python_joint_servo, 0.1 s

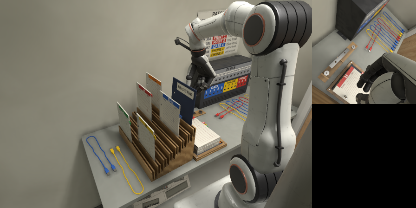R joints 15 9 97 -36 87 45, 551 -135 266, -10 44 -89, 9 -89 -45, 12, tips 21 50 176, 33 83 178, 9 83 178, -14 57 92, -30 56 84. Torso joints 503. Base. Camera -100 373 705, 76 -37 -53, -44 -90 -1
arm.servo_j([0.269, 0.161, 1.688, -0.633, 1.514, 0.784])
arm.gripper.move(0.012)
arm.move_thumb(0.021, 0.050, 0.176)
arm.move_index(0.033, 0.083, 0.178)
arm.move_middle(0.009, 0.083, 0.178)
arm.move_ring(-0.014, 0.057, 0.092)
arm.move_little(-0.030, 0.056, 0.084)
torso.move(0.503)
base.move(0.000, 0.000, 0.000)

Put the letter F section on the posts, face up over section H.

arm.servo_j([0.069, 0.125, 1.631, -0.870, 1.643, 0.954])
arm.move_middle(0.009, 0.084, 0.178)
arm.move_ring(-0.014, 0.057, 0.093)
